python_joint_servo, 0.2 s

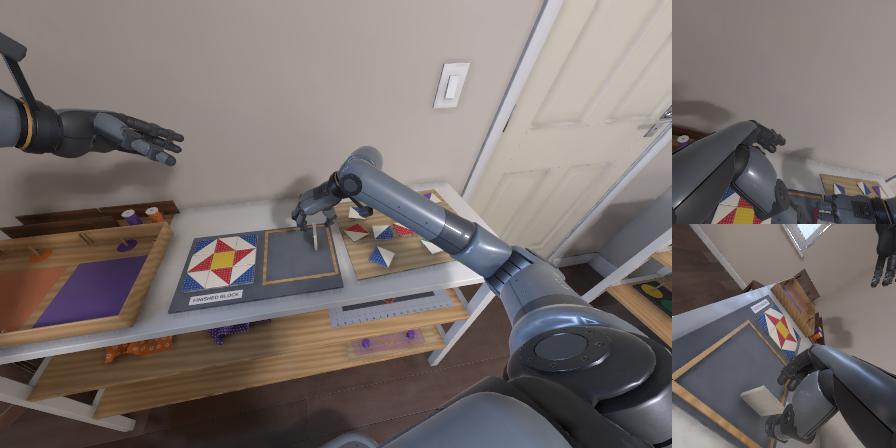R joints 30 52 -23 113 72 -70 -36, 589 -169 87, 27 -4 -96, 27 96 3, 44, tips 17 15 124, 26 75 125, 6 77 125, -13 40 67. L joints 52 45 -9 90 -102 78 -122, 608 78 338, -7 -81 -58, -99 -3 17, 96, tips 17 13 122, 29 -106 124, 6 -107 125, -18 -107 121. Torso joints 590. Camera 127 -32 530, 68 -29 -68, -39 -92 0
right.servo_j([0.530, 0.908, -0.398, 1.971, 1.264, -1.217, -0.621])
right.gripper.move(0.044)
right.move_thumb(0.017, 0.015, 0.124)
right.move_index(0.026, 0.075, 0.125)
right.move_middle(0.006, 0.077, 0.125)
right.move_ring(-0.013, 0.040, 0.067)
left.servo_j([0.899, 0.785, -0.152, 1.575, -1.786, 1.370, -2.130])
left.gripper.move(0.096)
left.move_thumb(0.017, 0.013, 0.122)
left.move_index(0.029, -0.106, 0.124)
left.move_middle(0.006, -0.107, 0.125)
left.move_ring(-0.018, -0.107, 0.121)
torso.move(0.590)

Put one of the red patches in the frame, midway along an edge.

right.servo_j([0.508, 0.896, -0.425, 1.962, 1.227, -1.187, -0.636])
right.gripper.move(0.031)
right.move_thumb(0.017, 0.024, 0.124)
right.move_index(0.026, 0.070, 0.125)
right.move_middle(0.006, 0.069, 0.125)
